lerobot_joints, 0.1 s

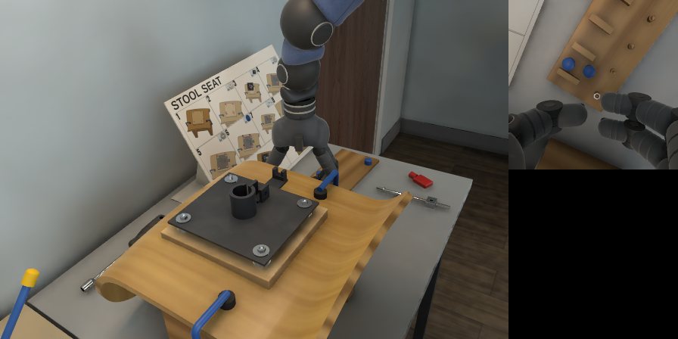R joints 9 129 -55 117 -38 18 -53, 320 -807 85, -1 0 -100, -91 42 1, 12, tips 0 -18 159, 15 16 160, -15 16 160. Torso joints 599. Base. Camera 601 -107 625, -21 -81 -54, -95 29 -7
{"j1.pos": 9.4, "j2.pos": 129.2, "j3.pos": -55.3, "j4.pos": 116.8, "j5.pos": -37.6, "j6.pos": 18.4, "j7.pos": -52.6, "grip.pos": 8, "thumb_x.pos": 0.0, "thumb_y.pos": -17.7, "thumb_z.pos": 158.5, "index_x.pos": 15.2, "index_y.pos": 16.5, "index_z.pos": 160.2, "middle_x.pos": -15.2, "middle_y.pos": 16.2, "middle_z.pos": 160.3, "t1.pos": 599.3, "forward.pos": 0.0, "left.pos": 0.0, "turn_left.pos": 0.0}

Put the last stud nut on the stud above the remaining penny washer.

{"j1.pos": 8.6, "j2.pos": 127.9, "j3.pos": -56.9, "j4.pos": 117.1, "j5.pos": -35.3, "j6.pos": 16.4, "j7.pos": -57.6, "grip.pos": 7, "thumb_x.pos": 0.0, "thumb_y.pos": -17.9, "thumb_z.pos": 158.7, "index_x.pos": 15.2, "index_y.pos": 15.8, "index_z.pos": 159.8, "middle_x.pos": -15.2, "middle_y.pos": 16.4, "middle_z.pos": 160.6, "t1.pos": 600.3, "forward.pos": 0.0, "left.pos": 0.0, "turn_left.pos": 0.0}
